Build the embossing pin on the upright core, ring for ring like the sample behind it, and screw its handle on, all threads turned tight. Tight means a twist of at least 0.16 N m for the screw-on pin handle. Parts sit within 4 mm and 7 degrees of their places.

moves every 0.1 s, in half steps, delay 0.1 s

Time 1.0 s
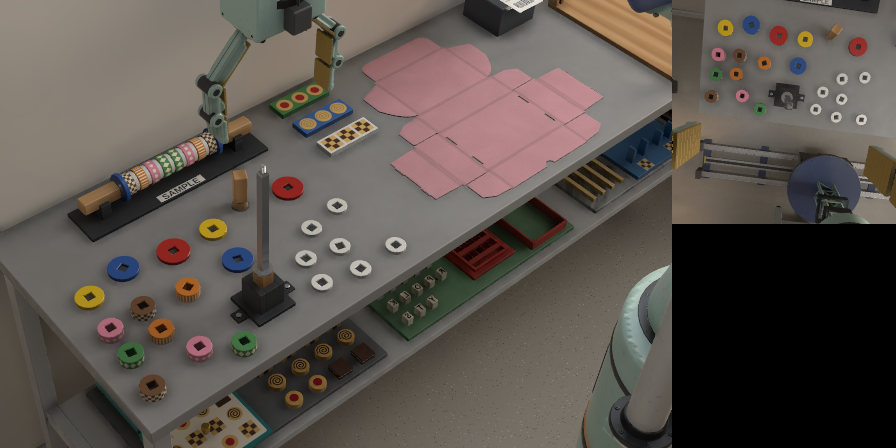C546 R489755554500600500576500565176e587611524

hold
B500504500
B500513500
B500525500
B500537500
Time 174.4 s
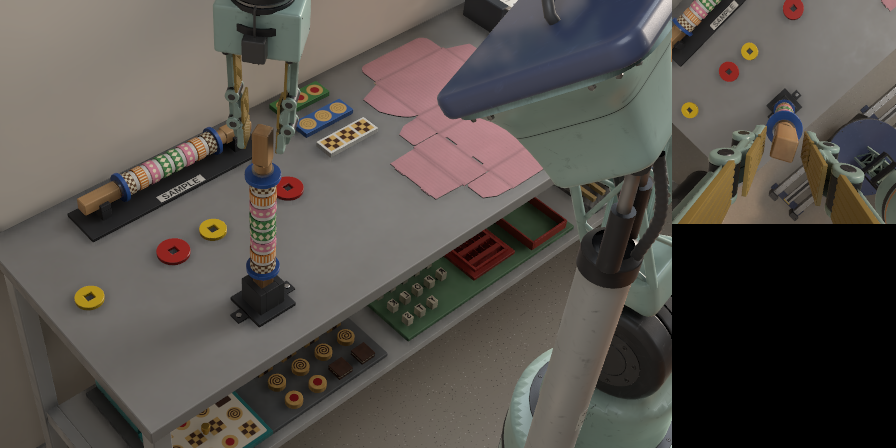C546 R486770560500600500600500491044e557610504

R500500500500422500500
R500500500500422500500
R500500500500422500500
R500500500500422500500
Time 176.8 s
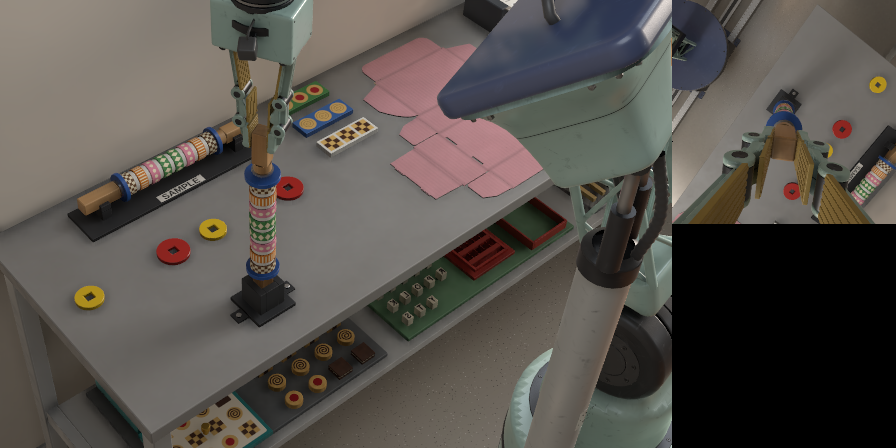C546 R485770560500600499406500535025e557610504

R500500500500568500500
R500500500500578500500
R500500500500578500500
R500500500500578500500
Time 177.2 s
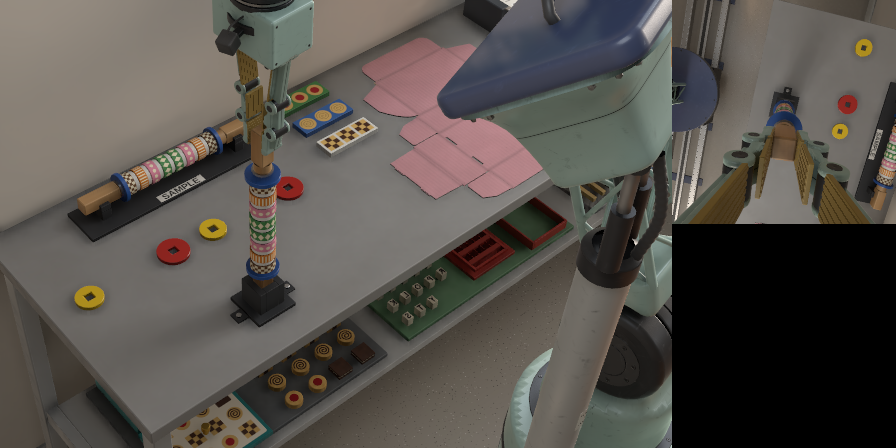C546 R486770560500600500433500574025e557610504

R500500500500578500500
R500500500500578500500
R500500500500578500500
R500500500500578500500
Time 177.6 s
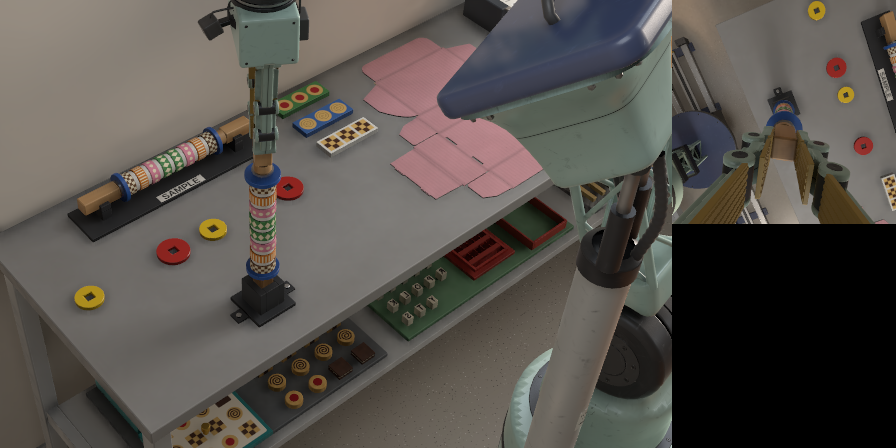C546 R486770560500600500487500599025e557610504

R500502500500578500500
R500502500500578500500
R500502500499578498500
R500502500499578498500
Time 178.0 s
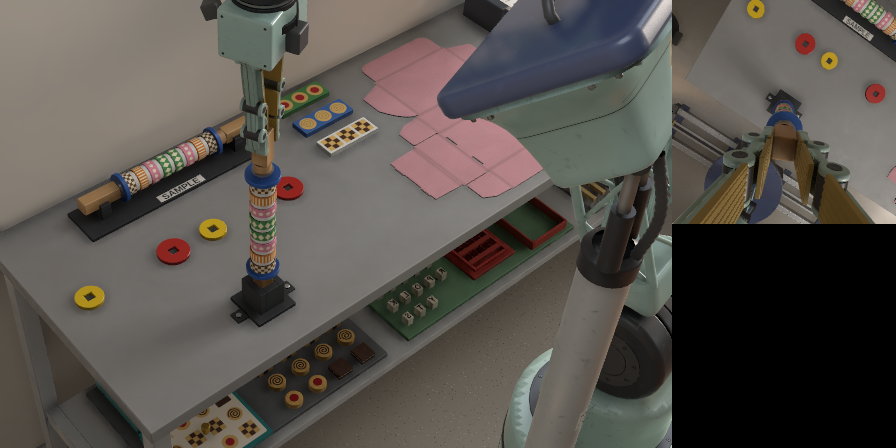C546 R486770560500600500546500589025e557610504

R500502500500578500500
R500502500500578500500
R500502500500580500500
R500502500498578501500
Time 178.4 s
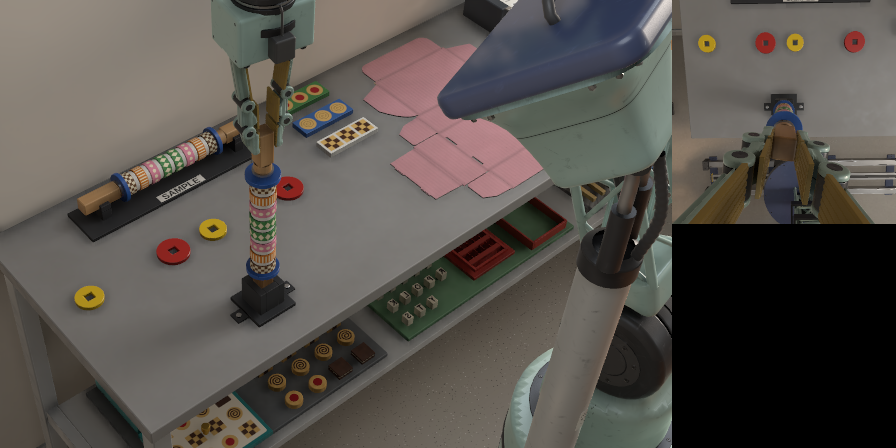C546 R486770560500600500588500547025e557610504

R500502500498578501500
R500502500500578500500
R497502499500578500500
R500502500498580501500
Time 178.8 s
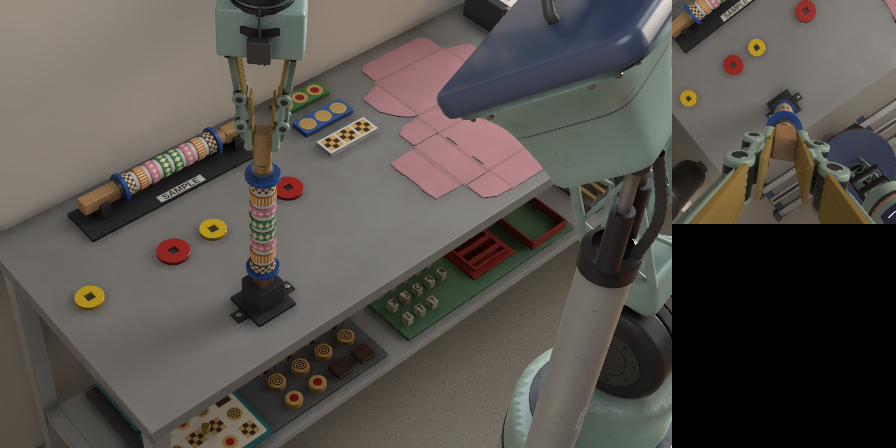C546 R486770560500600500599500489025e557610504

R500502500498578501500
R500502500498578501500
R500502500500578500500
R500502500500578500500
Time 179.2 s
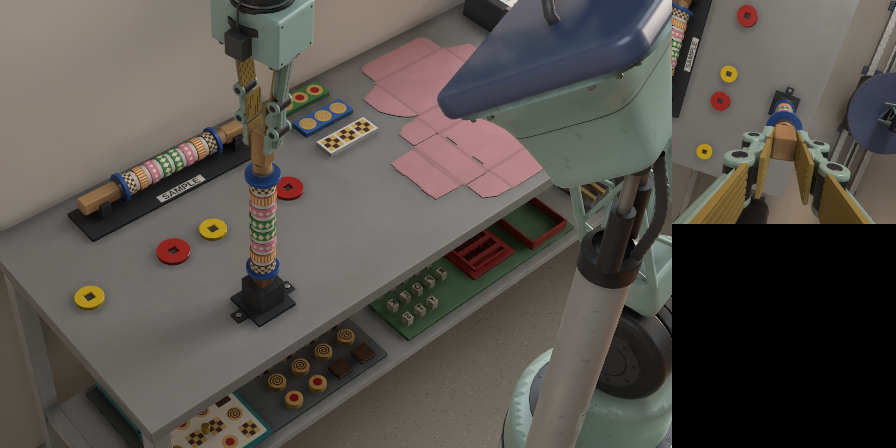C546 R486770560500600500575500434025e557610504

R500502500498578501500
R500502500498580501500
R500502500500578500500
R500502500500578500500
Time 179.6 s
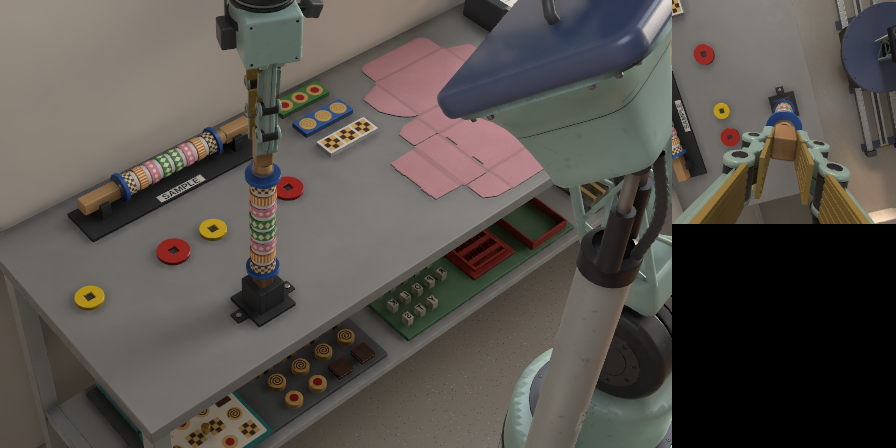C546 R486770560500600500524500403025e557610504

R500502500500578500500
R500502500500576500519
R500502500500552500500
R500502500500520500500
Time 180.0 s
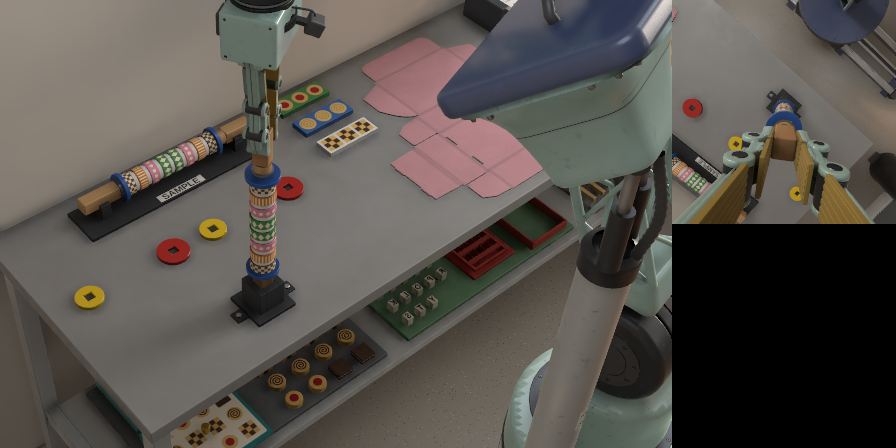C546 R486770560500600500468500405025e556610504

hold
hold
hold
R500500500500498500500
R500500500500472500500
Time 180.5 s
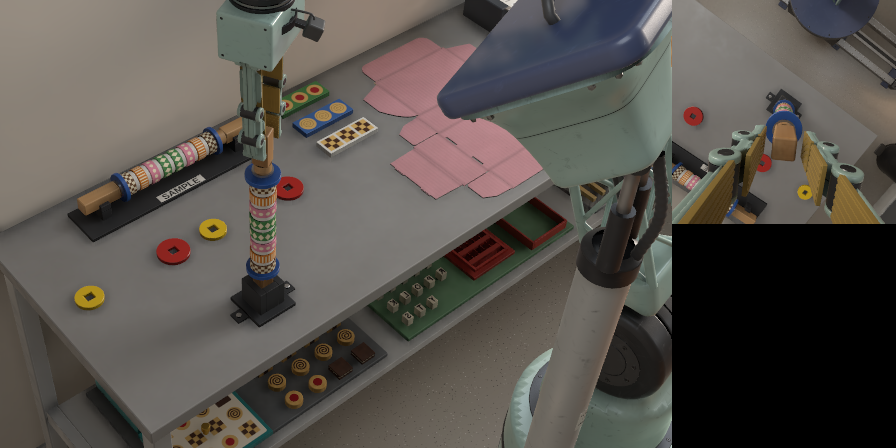C546 R486771560500600500464500407044e556610504

R500500500500440500500
R500500500500426500500
R500498500500422500500
R500498500500422500500
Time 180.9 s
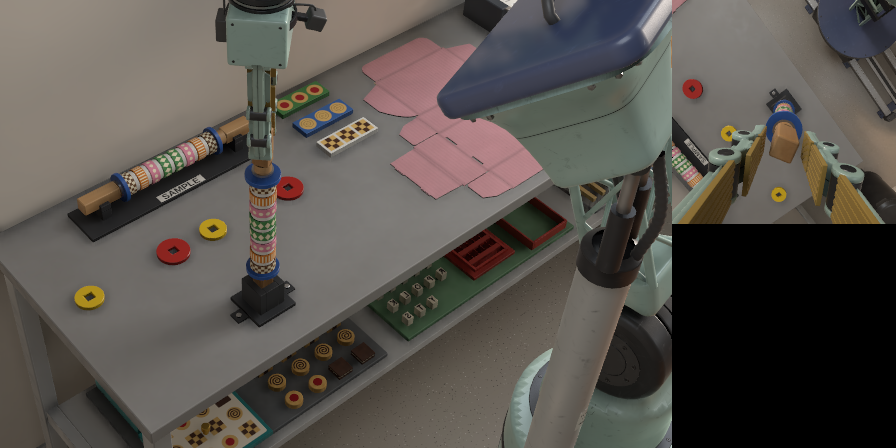C546 R486771560500600500501500400044e556610504

R500500500500422500500
R500502500498422501500
R500500500498422501500
R500500500500422500500
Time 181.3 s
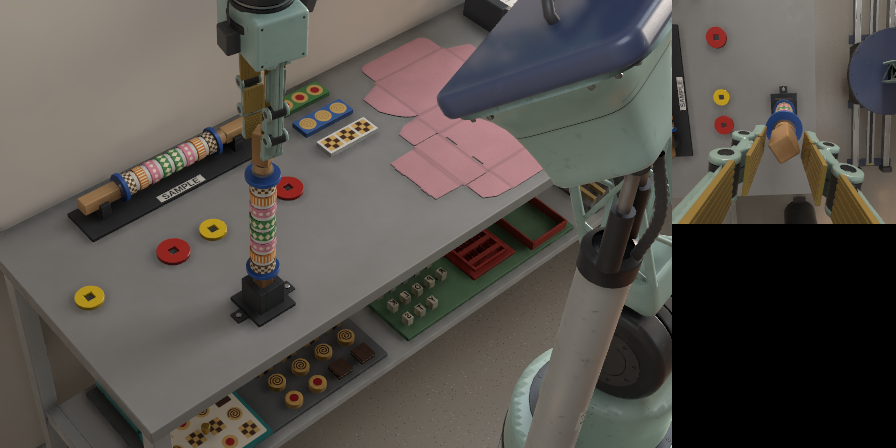C546 R485771560500600500558500418044e557610504

R500500500500422500500
R500500500500422500500
R500500500500422500500
R500500500500422500500
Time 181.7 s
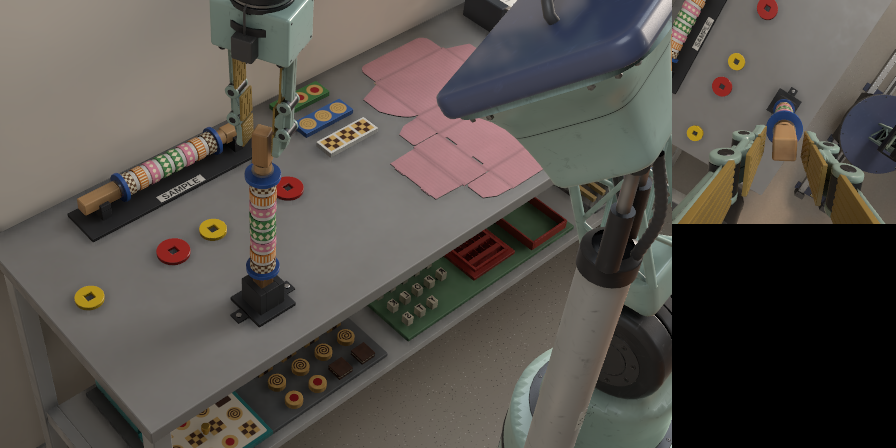C546 R486771560500600500594500466044e556610504

R500500500500422500500
R500500500500422500500
R500500500501422502500
R500500500501422502500
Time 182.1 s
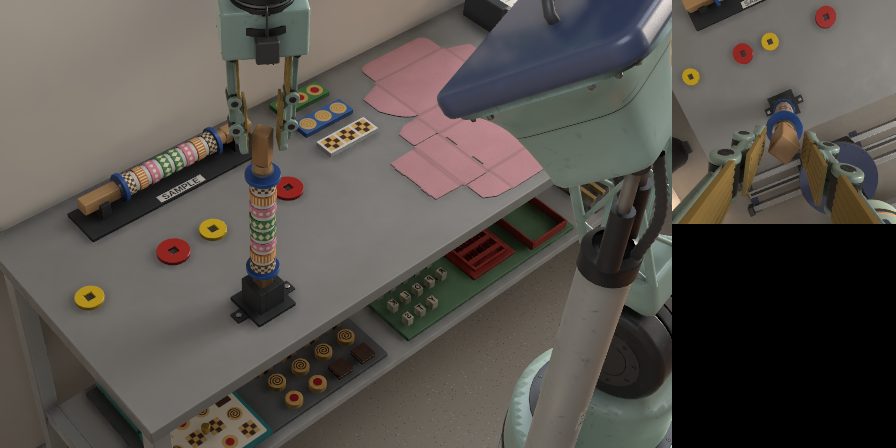C546 R486770560500600500597500525044e556610504

R502500499500422500500
R500500500500424500500
R498500501500422500500
R500500500500422500500
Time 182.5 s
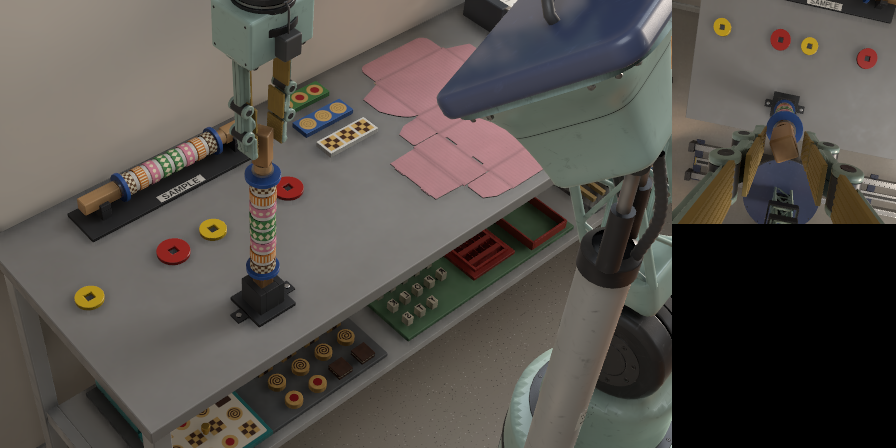C546 R486771560500600500566500576044e557610504

R500500500500422500500
R500500500500422500500
R500500500500422500500
R500500500502422499500
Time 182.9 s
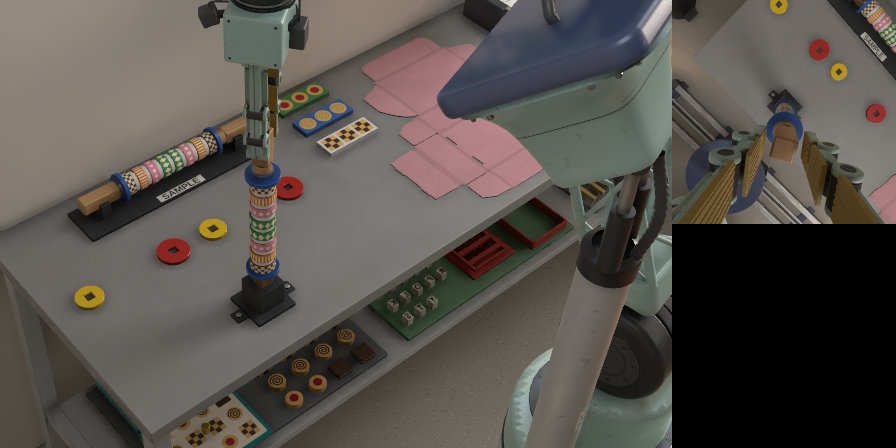C546 R486770560500600499511501599044e557610504

R500500500500422500500
R500500500500424500500
R501500502500424500500
R499500498500422500500
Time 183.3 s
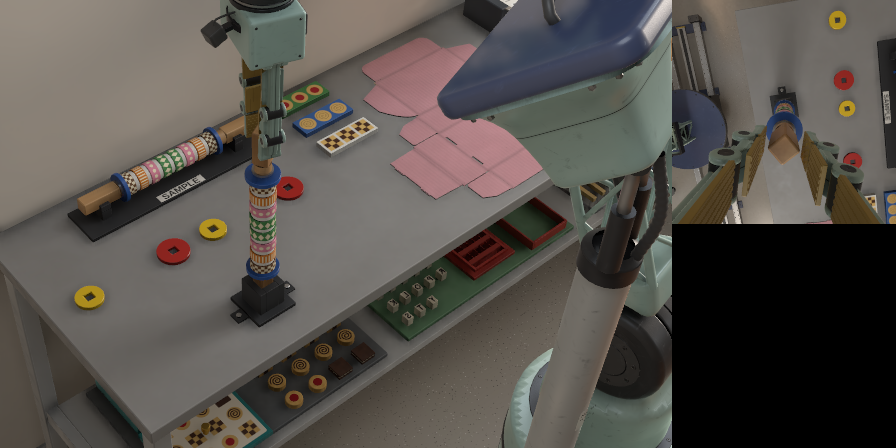C546 R485771560500600500452500588044e556610504

R500498500501422502500
R500500500501422502472
R502498499500444500500
R500500500500476500500
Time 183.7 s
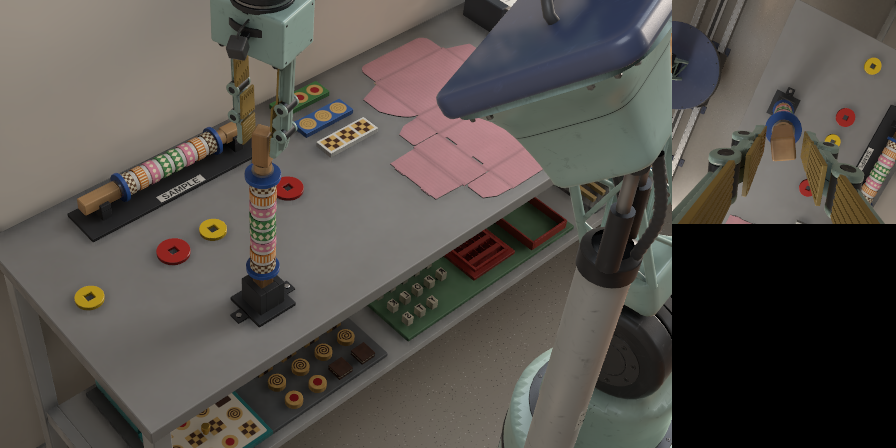C546 R486770560500600500411500546044e557610504

R498502501
R500502500500500500500
hold
hold
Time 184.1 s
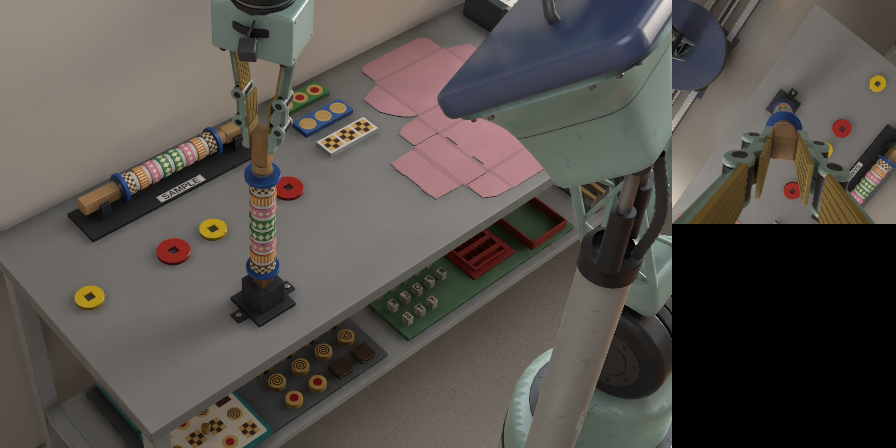C546 R486770560500600500406500535025e557610504

hold
hold
R500502500500534500500
R500502500500568500500
R500502500500578500500
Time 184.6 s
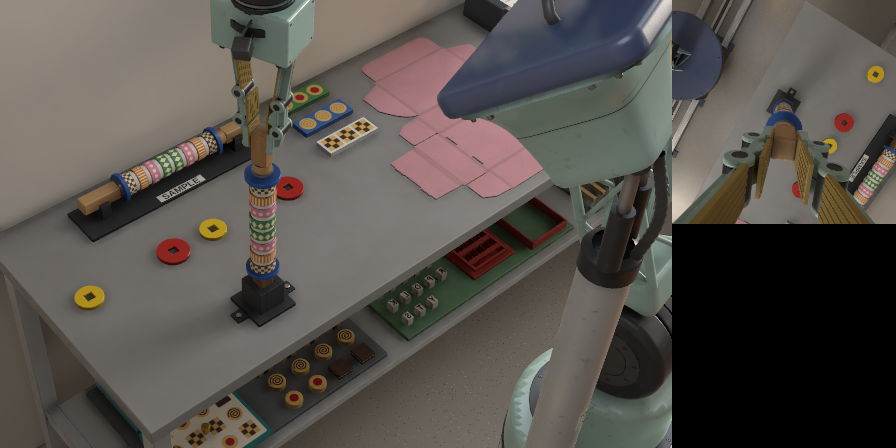C546 R486770560500600500414500551025e557610504

R500502500500578500500
R500502500500580500500
R500502500500580500500
R500502500500580500500
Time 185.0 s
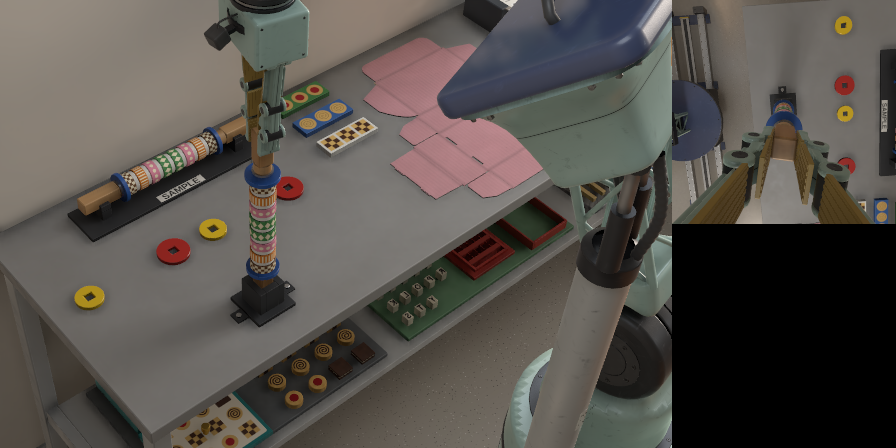C546 R486770560500600500458500591025e557610504

R500502500500580500500
R500502500498580501500
R500502500498580501500
R498502501500580500500
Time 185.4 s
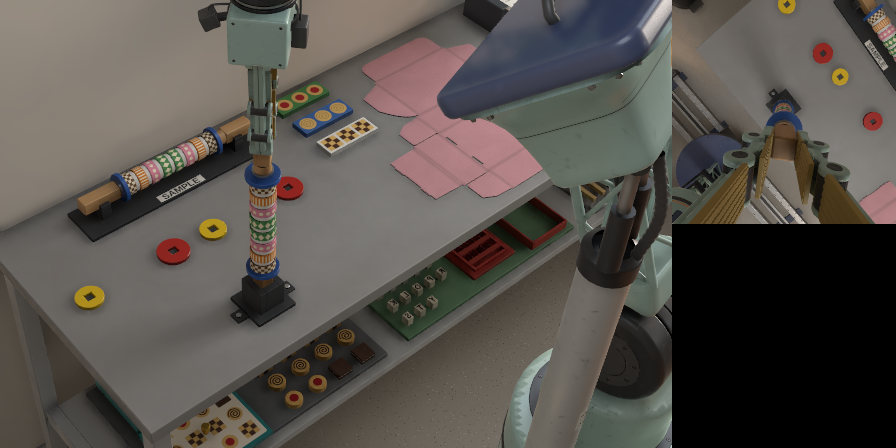C546 R486770560500600500517500599025e557610504

R497502499499580498500
R500502500498580501500
R500502500498580501500
R500502500498580501500
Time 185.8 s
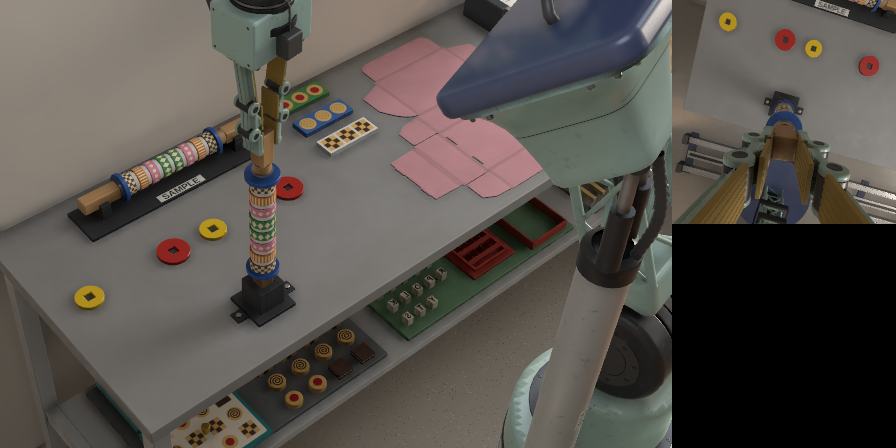C546 R486770560500600500570500571025e557610504

R498502501500578500500
R502502499500578500500
R502502499500578500500
R500502500500578500500
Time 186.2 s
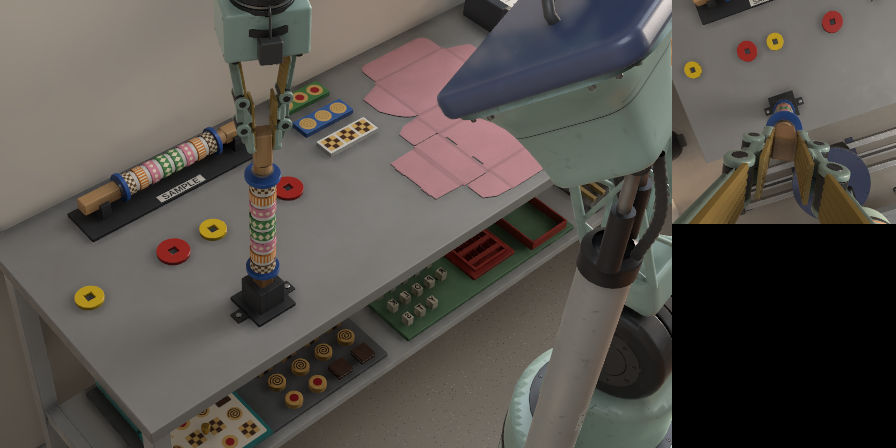C546 R486770560500600500598500518025e557610504

R500502500500578500500
R500502500500578500500
R500502500498578501500
R500502500498578501500
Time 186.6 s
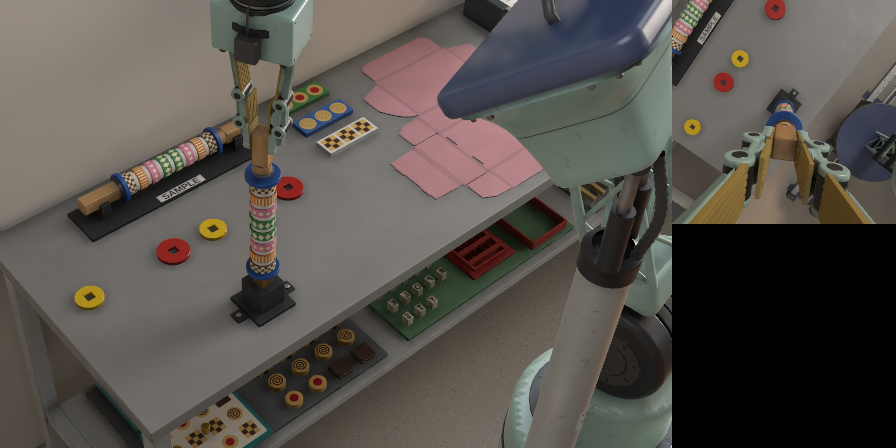C546 R486771560500600500591500459025e557610504

R500502500500578500500
R500502500500578500500
R500502500500578500500
R500502500500578500500
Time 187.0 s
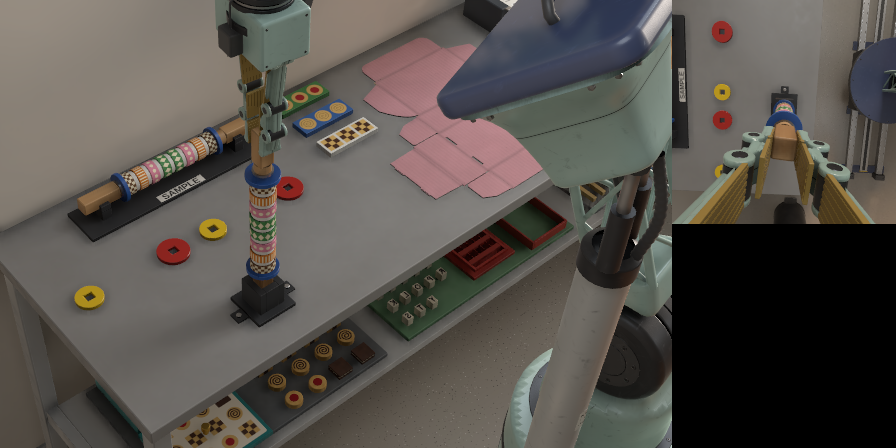C546 R486771560500600500552500415025e557610504

R500502500500578500500
R500502500500578500500
R500502500500578500500
R500502500500576500519
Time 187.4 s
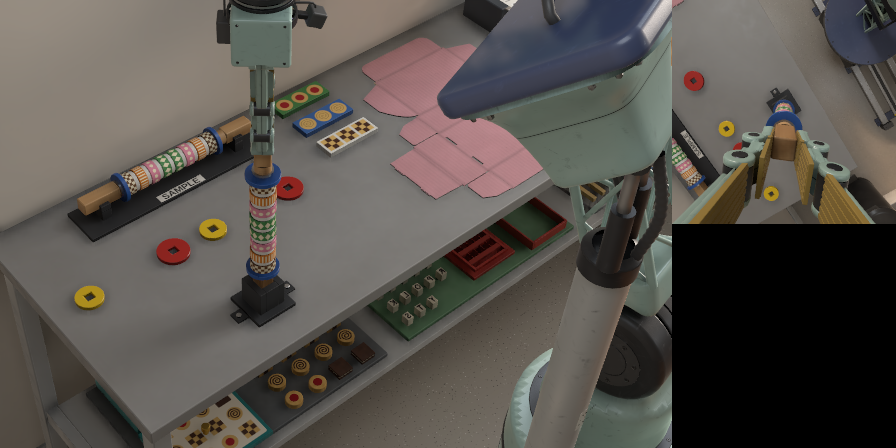C546 R486771560500600500494500400025e556610504

R500502500500550500500
R500502500500520500500
hold
hold
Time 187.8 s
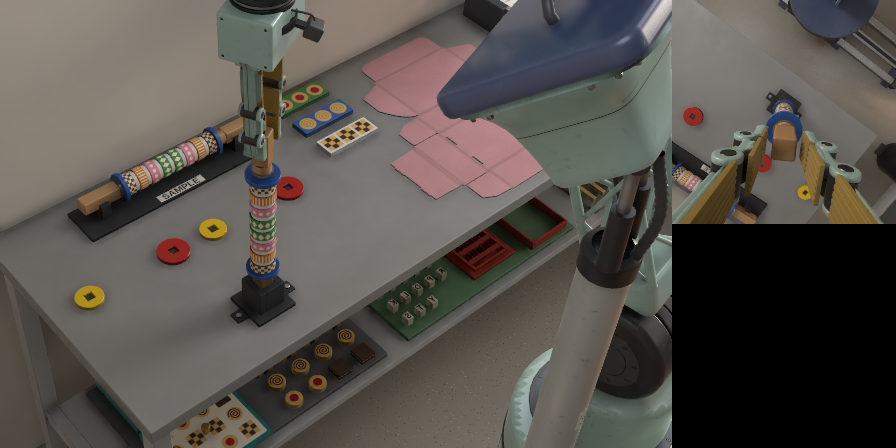C546 R486771560500600500464500407044e556610504

hold
R500500500500496500500
R500500500500472500500
R500500500500442500500
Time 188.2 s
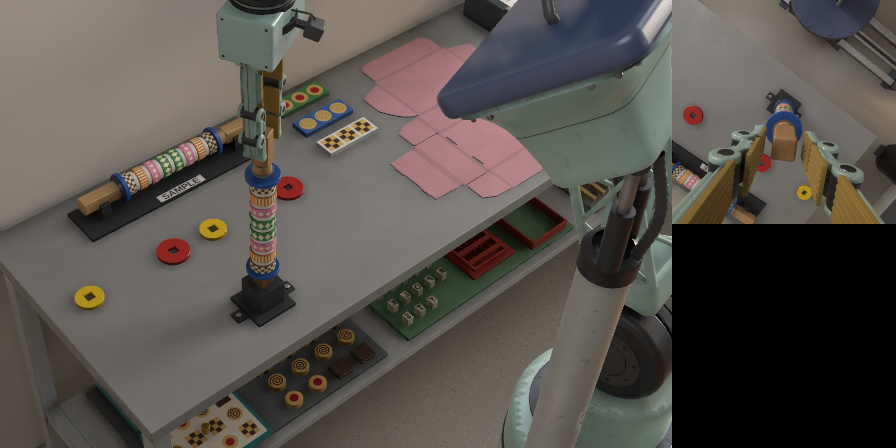C546 R486771560500600500468500405044e556610504

R500500500500424500500
R500500500500422500500
R500500500500422500500
R500500500500422500500
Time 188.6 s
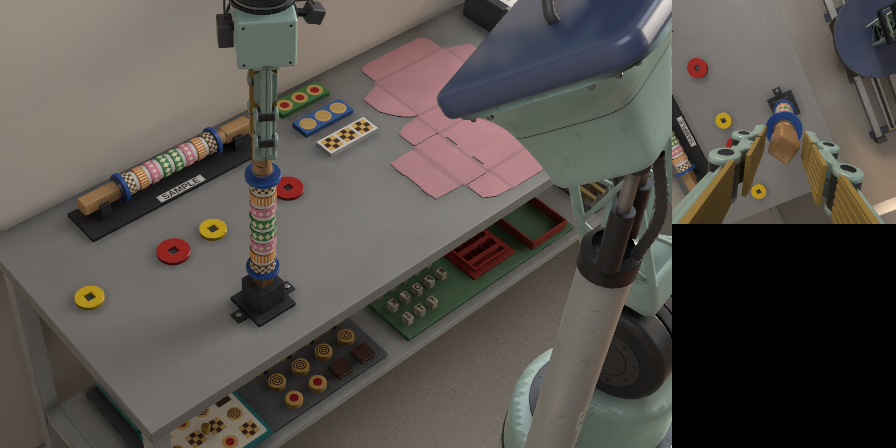C546 R486771560500600500524500403044e556610504

R500500500500422500500
R500500500500422500500
R500500500500422500500
R500500500500422500500
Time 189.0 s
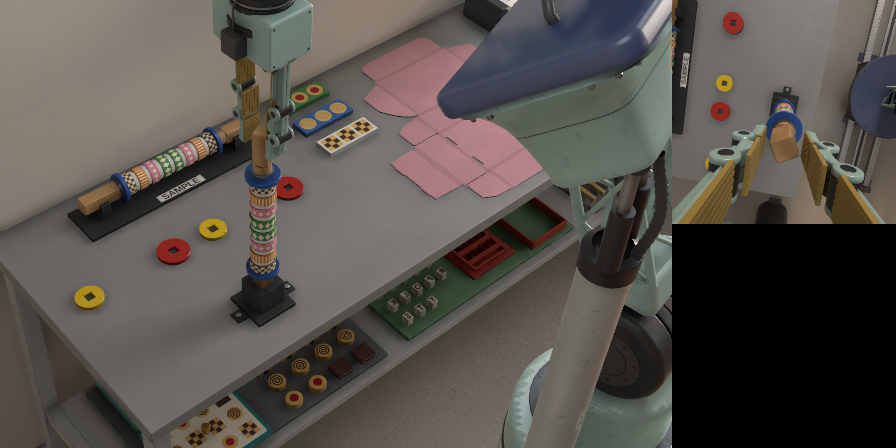C546 R486771560500600500575500433044e556610504

R500500500500422500500
R500500500500422500500
R500500500500422500500
R500500500500422500500
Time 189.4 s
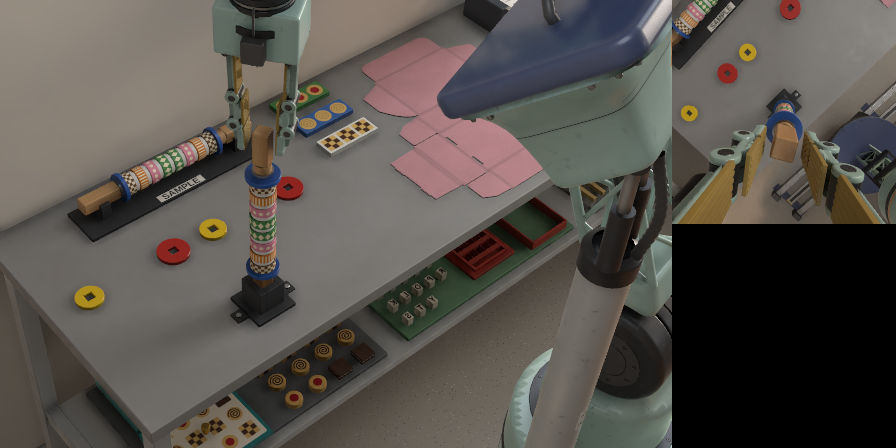C546 R486771560500600500599500488044e556610504

R500500500500422500500
R500500500500422500500
R500500500500422500500
R500500500500422500500
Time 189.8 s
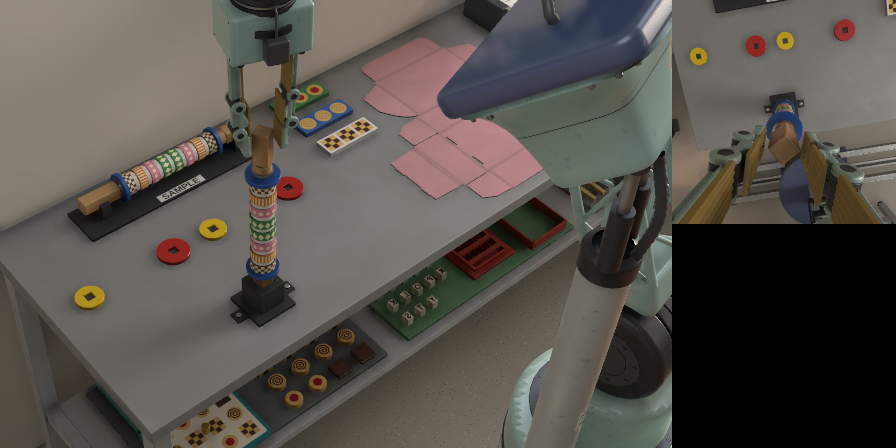C546 R486771560500600500588500547044e557610504

R500500500500422500500
R498500501500424500500
R500500500500422500500
R500500500500422500500
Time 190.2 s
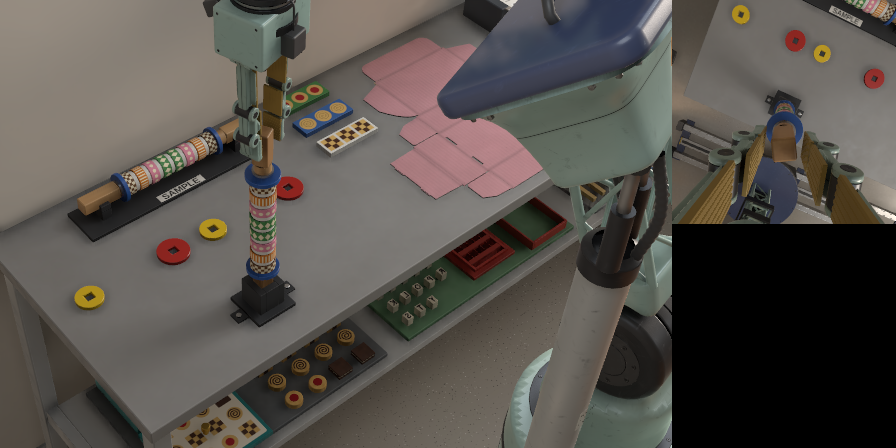C546 R485771560500600500547500588044e557610504

R500500500500422500500
R500500500500422500500
R500500500500422500500
R500500500500422500500
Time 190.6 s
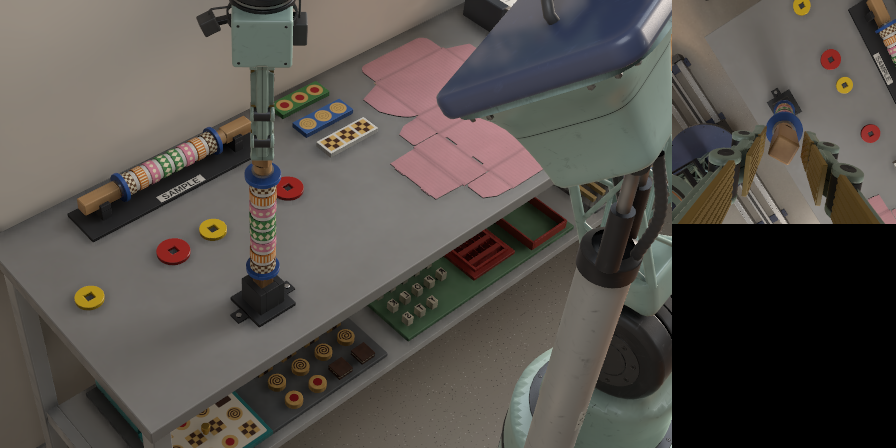C546 R486771560500600499488500599044e556610504

R500500500500422500500
R500500500500422500500
R500498500501422502500
R500500500501424502500
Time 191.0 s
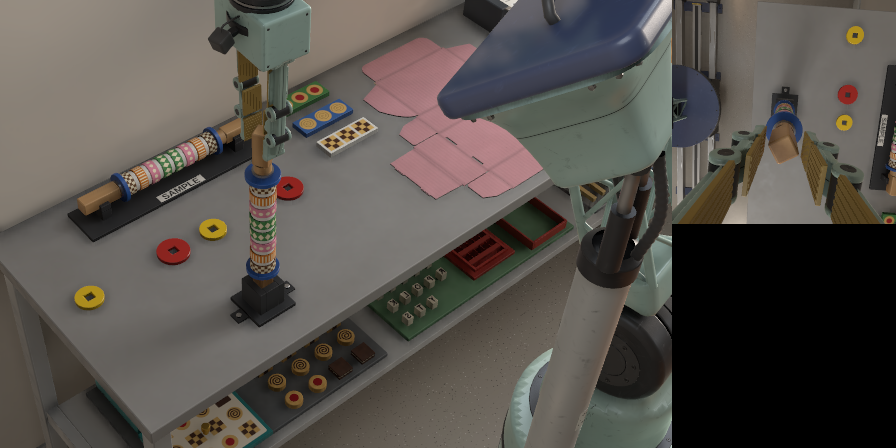C546 R485771560500600500434500575044e556610504

R502498499500424500472
R500500500500442500500
R500500500500474500500
R500502500
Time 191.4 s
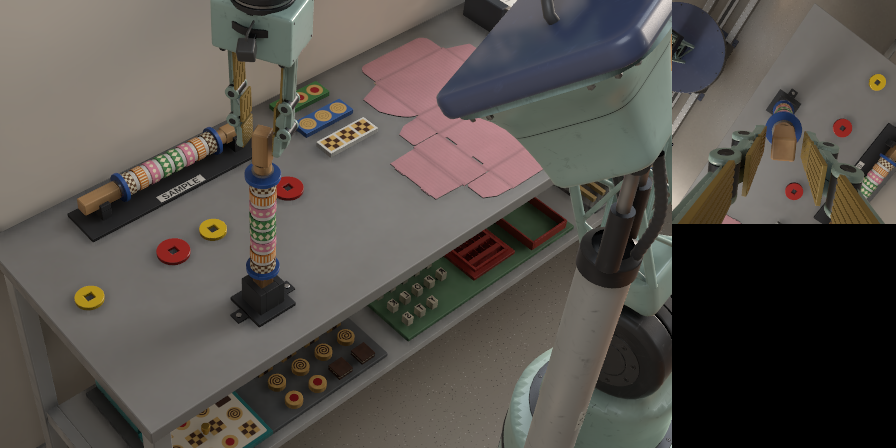C546 R486771560500600500406500535041e557610504

hold
hold
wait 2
R500500500500534500500
R500502500500568500500
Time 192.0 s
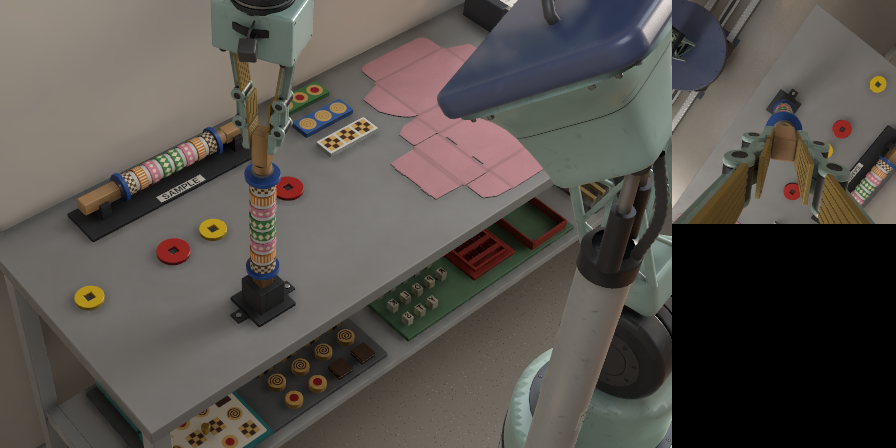C546 R486771560500600500406500535025e557610504

R500502500500578500500
R500502500500578500500
R500502500500578500500
R500502500500578500500
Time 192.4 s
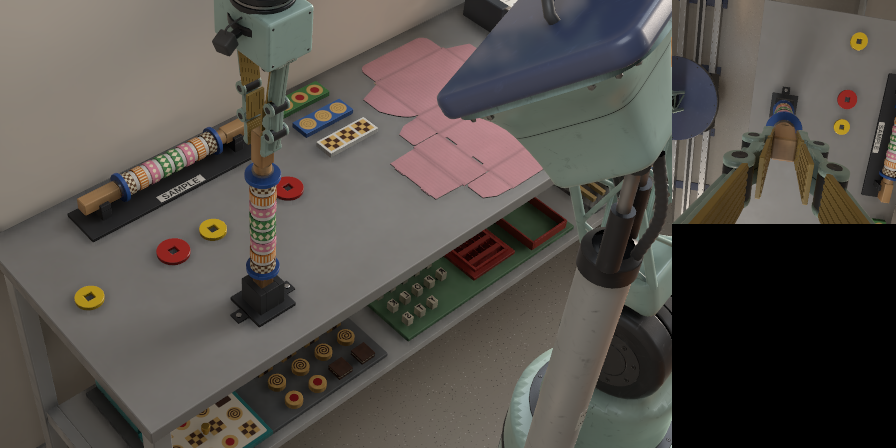C546 R486771560500600500439500579025e557610504

R500502500499578498500
R500502500499578498500
R500502500500578500500
R500502500500578500500
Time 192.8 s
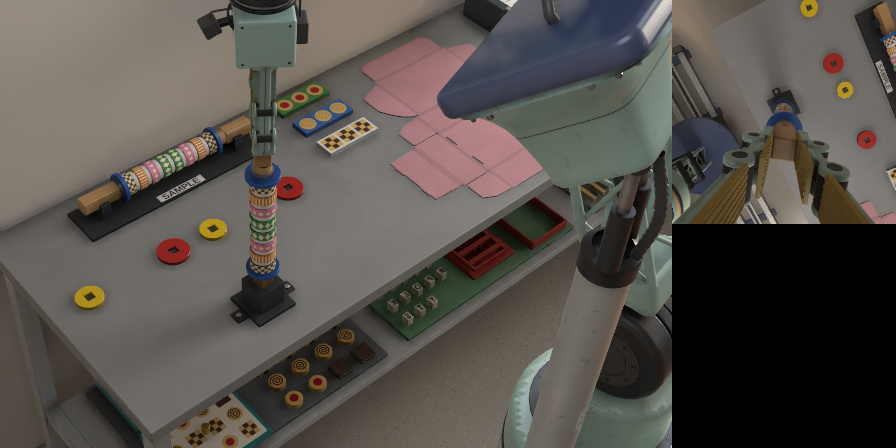C546 R486771560500600500495500600025e557610504

R500502500500578500500
R498502501499578498500
R500502500500578500500
R500502500498578501500
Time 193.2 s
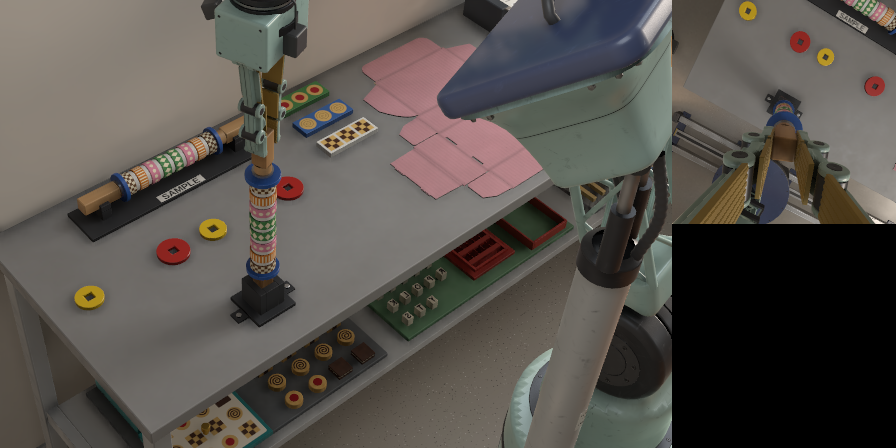C546 R486771560500600500553500585025e556610504

R500502500498578501500
R500502500500578500500
R500502500500578500500
R500502500500578500500
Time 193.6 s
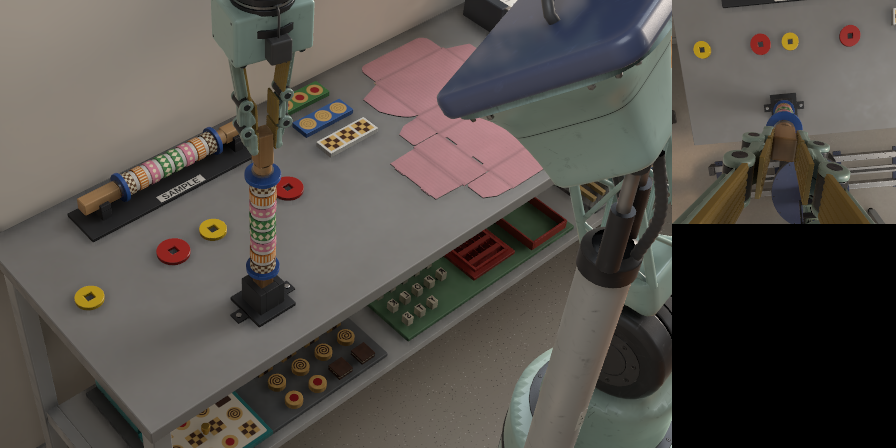C546 R486771560500600500592500540025e557610504

R500502500498580501500
R500502500500578500500
R500502500500578500500
R498502501498578501500
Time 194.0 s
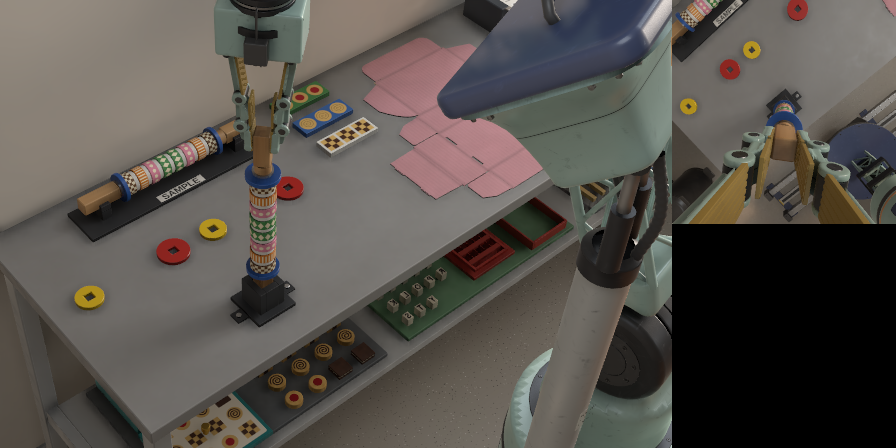C546 R486771560500600500598500481025e557610504

R500502500498578501500
R499502498500578500500
R499502498500578500500
R500502500498578501500
